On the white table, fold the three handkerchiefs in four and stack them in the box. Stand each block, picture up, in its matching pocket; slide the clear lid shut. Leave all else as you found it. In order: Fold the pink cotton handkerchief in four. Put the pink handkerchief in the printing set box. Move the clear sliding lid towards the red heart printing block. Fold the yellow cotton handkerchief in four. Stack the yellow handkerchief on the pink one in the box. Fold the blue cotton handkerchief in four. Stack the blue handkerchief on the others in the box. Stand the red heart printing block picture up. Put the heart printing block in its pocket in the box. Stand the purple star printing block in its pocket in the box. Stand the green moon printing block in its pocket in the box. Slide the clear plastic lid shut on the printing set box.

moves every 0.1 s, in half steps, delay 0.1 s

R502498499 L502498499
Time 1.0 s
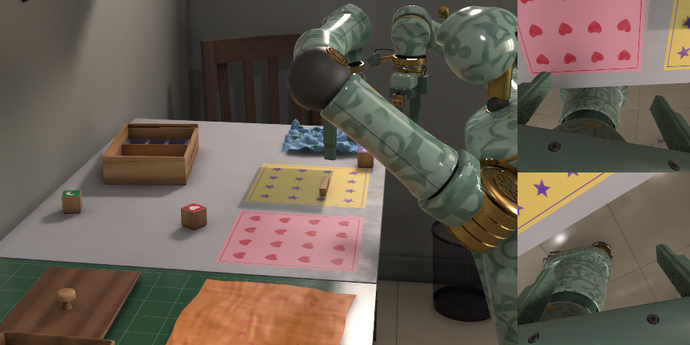C520 R578631687501600500543500590110e631603728 L537621623500600499542501591110e523570552

R502500499 L502500499
hold
R500500500e503496498 Le500496500
Re505490497 L500500500e500494500
R502500499e508488498 Le500492500
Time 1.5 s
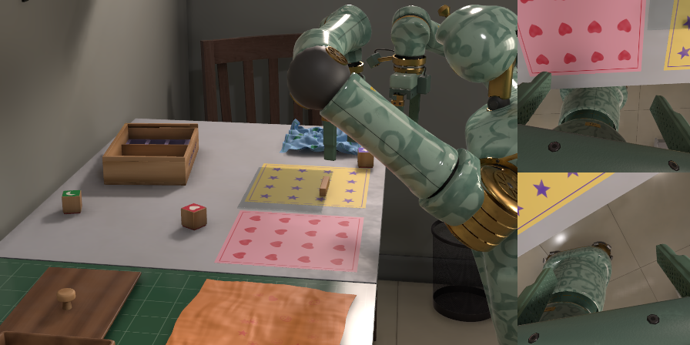C520 R578631687501600500543500590110e631602728 L537621623500600499542501591110e523570552

Re508488498 Le500492500
Re510484497 Le500488500
Re511482496 Le500488500
Re511480496 Le502486499
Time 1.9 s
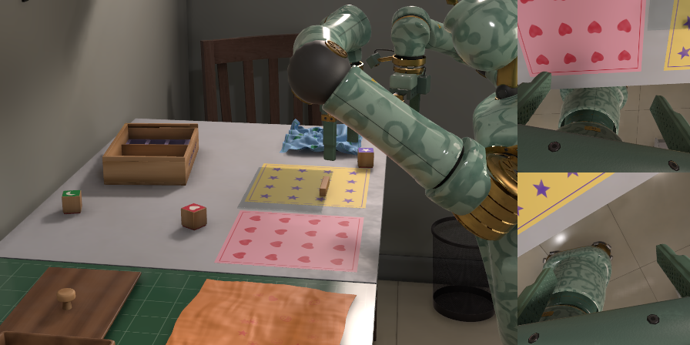C520 R578631687501600500543500590110e634598727 L537621623500600499542501591110e523567552

R500502500e510480494 Le502486499
Re512476493 Le502484499
Re514472492 Le503482498
Re514470492 Le504482500
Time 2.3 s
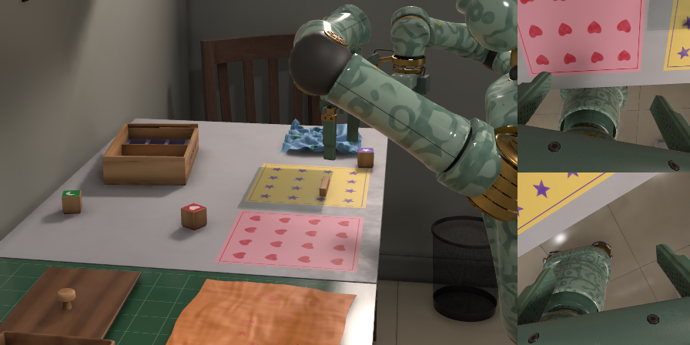C520 R578632687501600500543500590110e636593726 L537621623500600499542501591110e523564552

R499500498e512470493 L501500502e504482500
Re510472492 Le504484500
R500498500e510472492 Le505484497
Re510474494 L502498499502500499500e505484497
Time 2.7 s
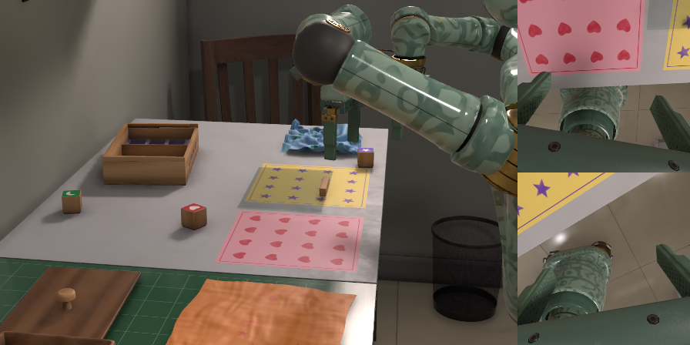C520 R578632687501600500543500590110e638587724 L537621623500600499542501591110e525560552

Re508478493 Le505486497
Re508476493 L500498500e506486499
R502496499e508474493 Le507484501
Re508478493 Le505486502
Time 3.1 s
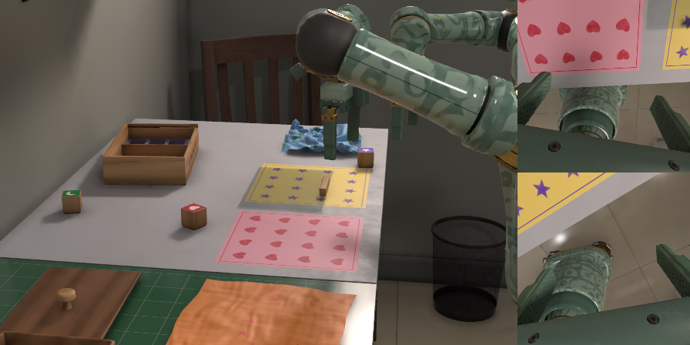C520 R578632687501600500543500590110e640583723 L537621623500600499542501591110e525558552

R500498500e507476492 Le507486501
Re507472492 L500496500e507484501
Re507472492 Le507484501
R501498497e505476493 Le507486501
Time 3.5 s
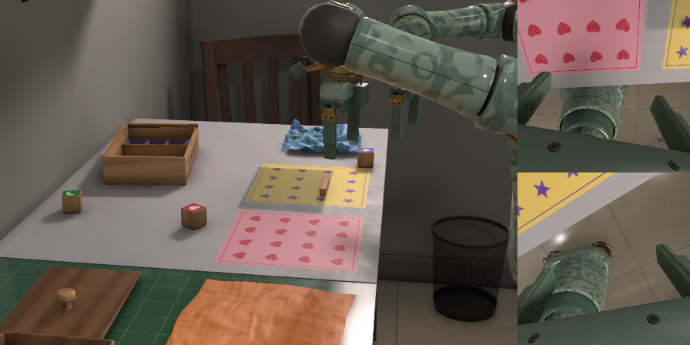C520 R578632687501600500543500590110e641576721 L537621623500600499542501591110e527554552

Re504482495 Le504490500
R500498500e503486496 L502498499e504492500
Re503490498 Le504494500
hold
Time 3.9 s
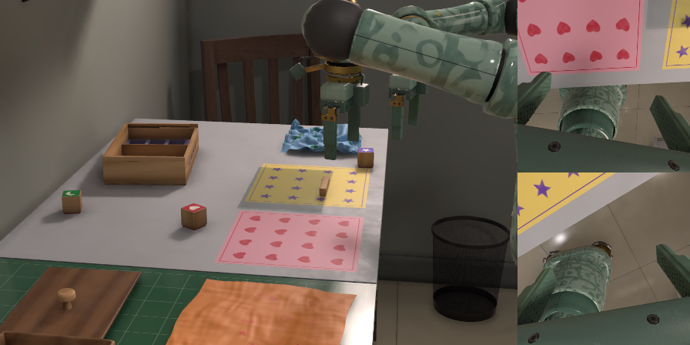C520 R578632687501600500543500590110e642574721 L537621623500600499542501591110e528552553

R502496499 L502498499
hold
hold
hold
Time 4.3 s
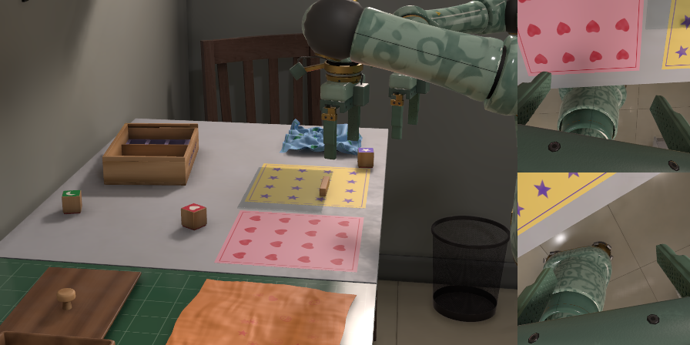C520 R578631687501600500543500590110e642573720 L537621623500600499542501591110e528552553

hold
R501498497498500501500
R501500493496500500500
R502502487493500499500e502496499
R502504483488502500500e502496499
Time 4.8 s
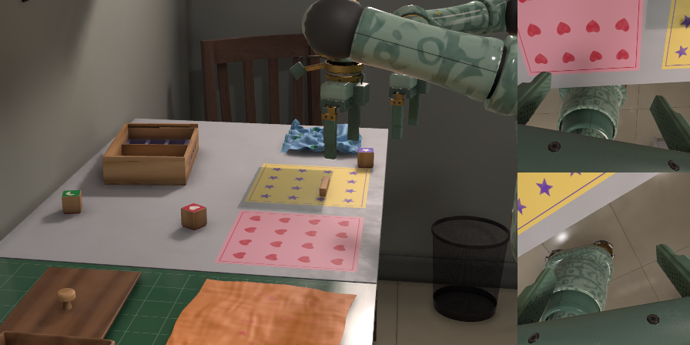C520 R578632686501600497543502590110e642573720 L537621623500600499542501591110e529552552

R503504476484502500500e504498500
R501506470479502500500e505502502
R499504466475504500500e504504500
R498502460470506500500e507504501
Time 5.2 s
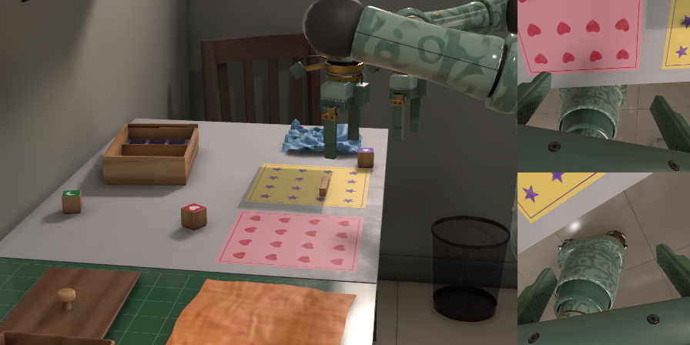C520 R578633680501598483545515588110e643573720 L537621623500600499542501591110e529552553

R497498454467508502500e507502501
R495494450465510503500e510502501
R490490449461514504500e510504501
R484484447456518504500e510502501
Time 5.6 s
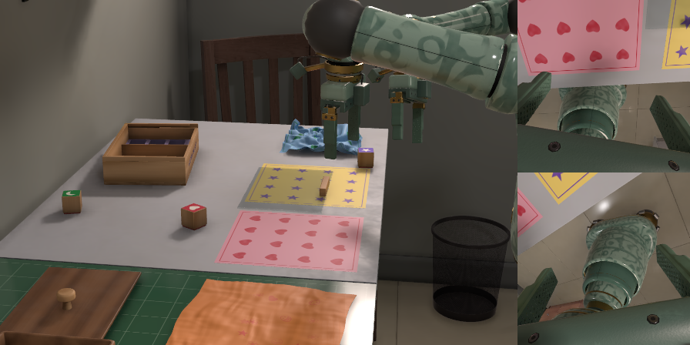C520 R577632670497591458551537578110e645574720 L537621623500600499542501591110e529552553

R478476448454524503500e509508500
R469468453451530502500e512506500
R462464460449536503500e512504500
R450460473449542503500e514508501
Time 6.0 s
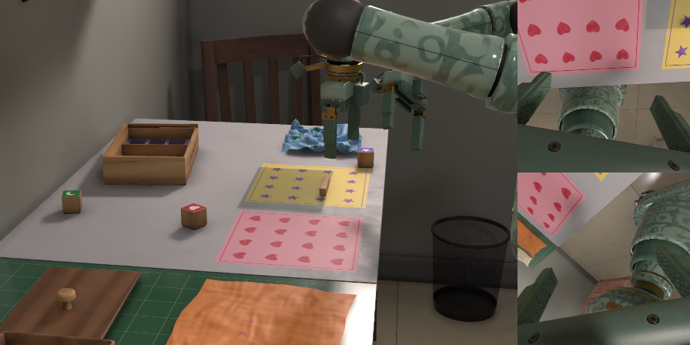C520 R571628661486574435562558553110e646574721 L537621623500600499542501591110e529551552

R442454486448548501500e514504501
R432450497447554495500e507502501
R419444499442560486500e495508498
R408438491433562473500e477512497
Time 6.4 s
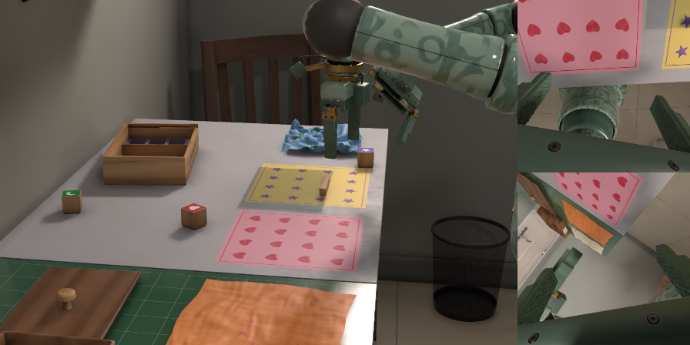C520 R556617658457544421575566495110e647576721 L537621623500600499542501591110e529552552

R400436489425562464500e465514494
R399440495420562455500e459514493
R400452505416562448500e457512492
R405468514416560444500
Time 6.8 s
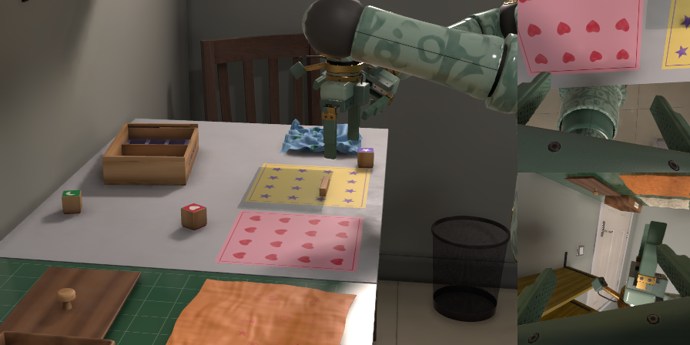C520 R534605657431519430573520434110e639578719 L537621623500600499542501591110e529552553

R412488519414558440500
R422506520414556436500
R432526517415554433500
R443544513416552432500
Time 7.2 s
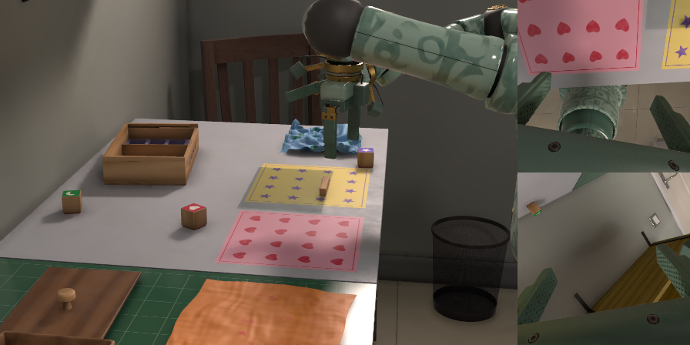C520 R517606662414518452532447422110e629581716 L537621623500600499542501591110e529552553

R461560504419550428500e460520481
R476570493421548425500e462520480
R489578481428546423500e457518476
R491584475445546425500e447514470
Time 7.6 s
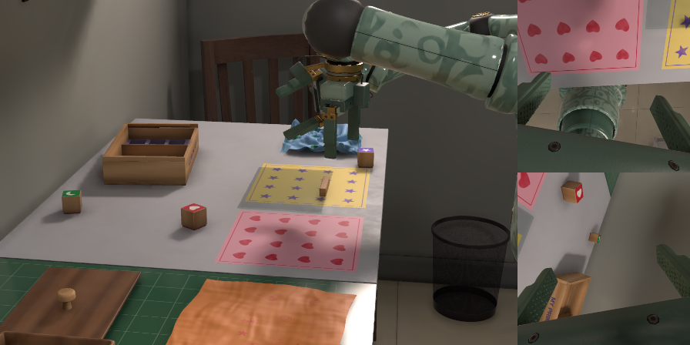C520 R511621661416542466470411465110e621585712 L537621623500600499542501591110e529552553

R487580477471540431500e435508461
R486568478490534437500e428502453
R493552479500528443500e429494450
R502538478502526446500e433488450
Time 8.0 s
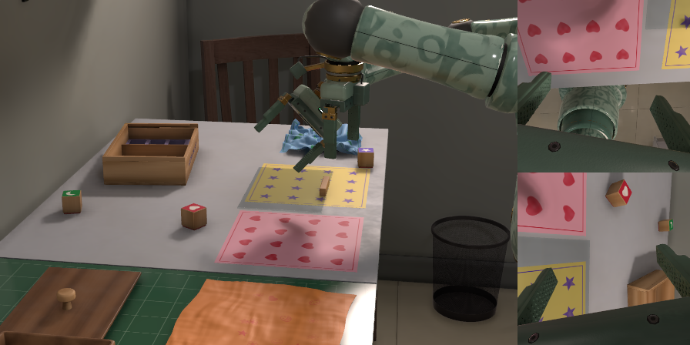C520 R508636656436574478426433491110e606585703 L537621623500600499542501591110e529552553

R507524480503526448500e438482450
R512510480503524452500e442476450
R518502479505520456500e449476450
R521492477505516460500e457476451
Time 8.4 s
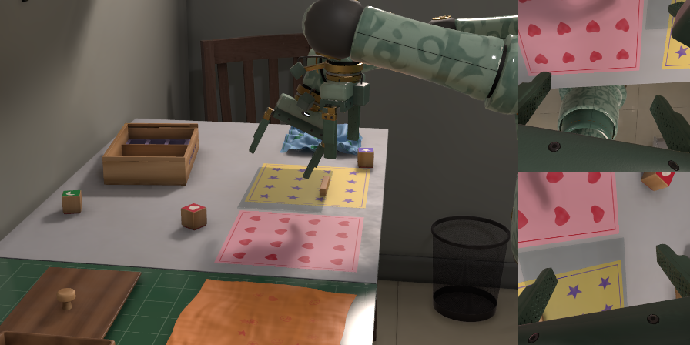C520 R511639652463592489407463504110e594581692 L537621623500600499542501591110e529552553

R523486476506514465500e460476453
R523484476506512469500e467478457
R521484477508508473500e470482459
R518482479507506476500e476484461
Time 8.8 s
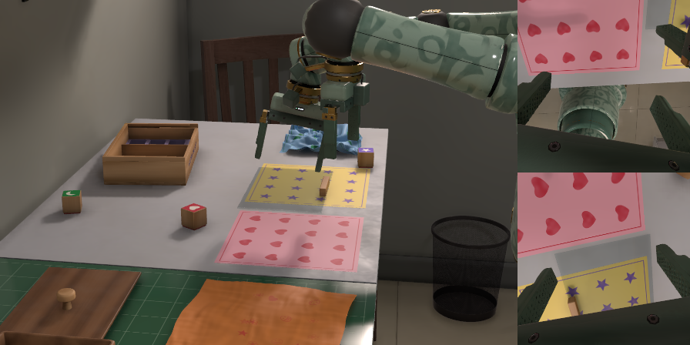C520 R515636647485599495402485512110e587577683 L537621623500600499542501591110e529552553

R517482481505506481500e480486468
R515482485505504484500e485486474
R513486486504502486500e487490477
R510488490504502491500
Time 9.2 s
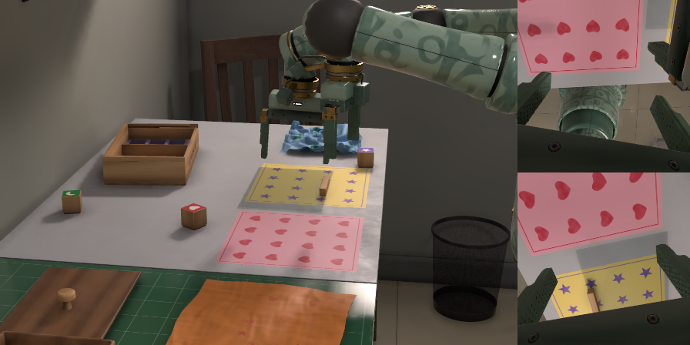C520 R518633643497600499401497515110e584574677 L537621623500600499542501591110e529552553

R508492493502502495500
R505496497501500497500
hold
hold
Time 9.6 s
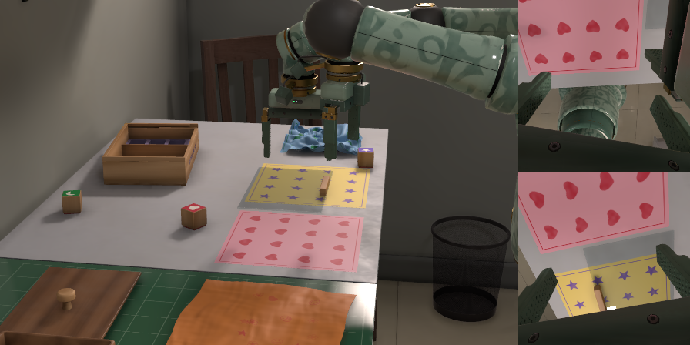C520 R519632643500600500401500515110e583573676 L537621623500600499542501591110e529552553

R500498500500500500460 L487504480501520502460
L470512459501542502500
L453518437501566502500
L441522423500582500500
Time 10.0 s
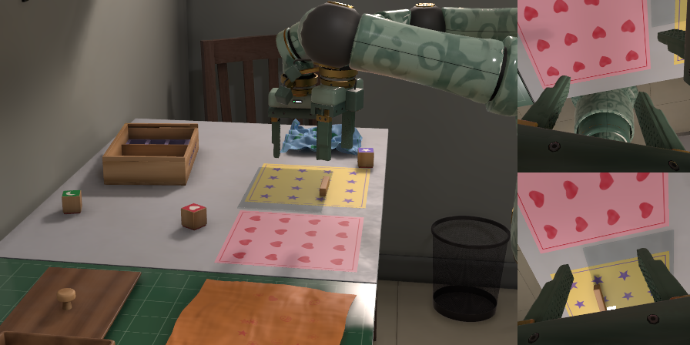C520 R519632643500600500401500515070e583573676 L533622618500600500560501580070e527554548

L436526414501590502500
L436526414501592502500
L437524416499588503500
R502500499 L441522423499582503500
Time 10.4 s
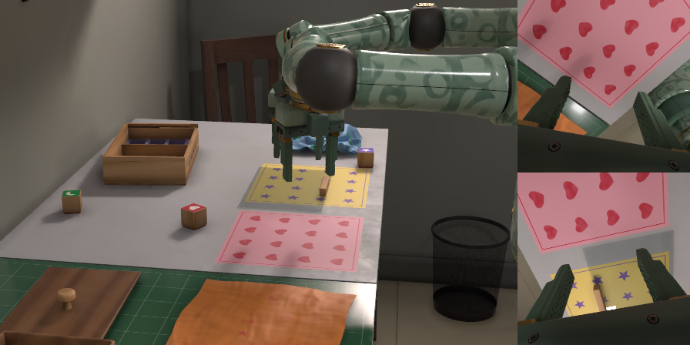C520 R519632643500600500401500515070e583573676 L519628600500600500596500527070e524565529

L456518442499564503500
L471512461499544503500
L485504481498522501500
L496500493500506500500
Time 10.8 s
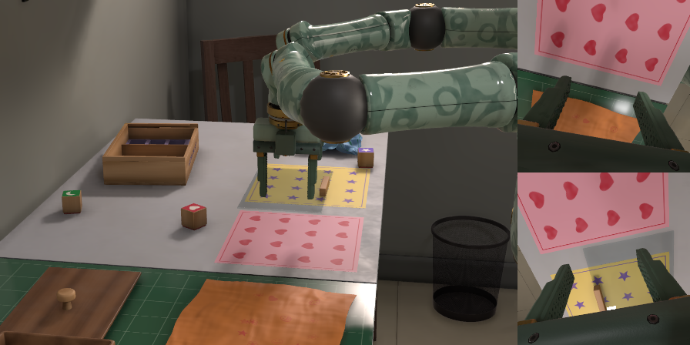C520 R519632642500600500401500515070e583573676 L511632588500600500599500486070e526572517

hold
hold
hold
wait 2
L503498501
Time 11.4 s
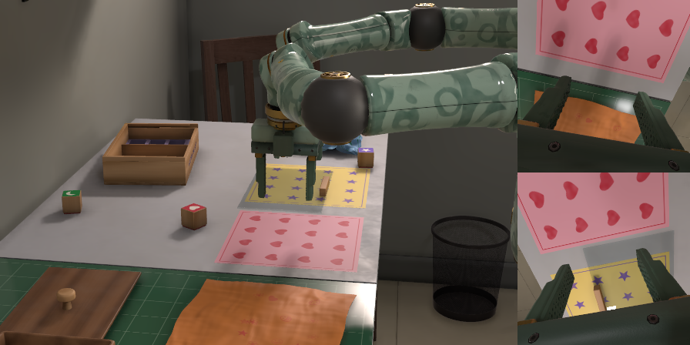C520 R519632642500600500401500515070e583573676 L511632588500600500599500485070e526572516

hold
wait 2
R500526484500500500460 L503526514500500500460
R499558469500500500460 L507558528500500500460
R499590457500502500476 L508590539500500500476
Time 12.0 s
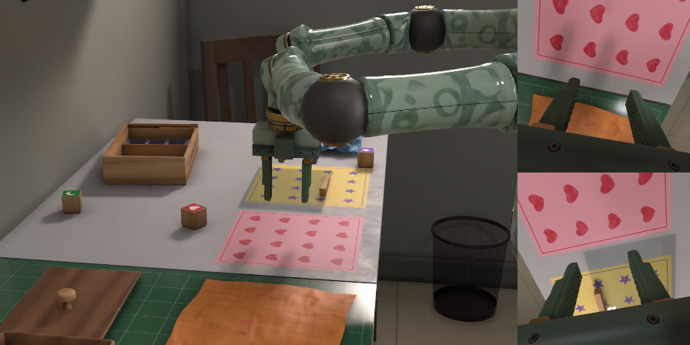C520 R519636640500600500401500515037e583574675 L511635590500600500599500485037e526573518

R499602453500502500500 L507602542
R500598463 L506598531
R501582481 L503584517
R502560495 L501560506
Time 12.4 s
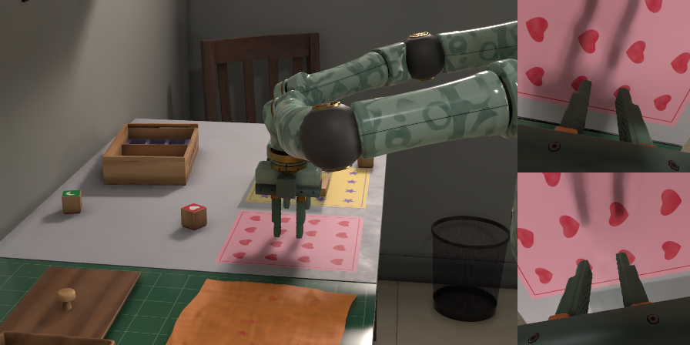C520 R519658632501600500401501516029e581589665 L512658597500600500599500485028e526587527

R502538499 L501538502
R502518499 L502518499
hold
hold
